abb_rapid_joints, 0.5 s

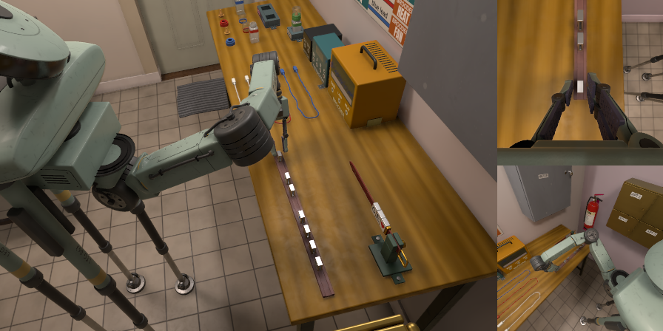R joints 7 118 -97 104 -71 104 165, 597 245 897, 14 -44 -89, -95 -30 0, 25. Torso joints 598. Base. Camera 657 -500 1662, -14 65 -75, 99 11 -9
MoveAbsJ [6.6,117.9,-97.4,104.2,-71.1,103.7,165.1], vmax, fine, tool0;
g_MoveTo 24.7;
Set_torso [597.7];
Set_base [0.0,0.0,0.0];

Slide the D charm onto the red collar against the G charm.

MoveAbsJ [5.8,116.7,-99.3,104.9,-72.5,102.6,166.1], vmax, fine, tool0;
g_MoveTo 0.0;
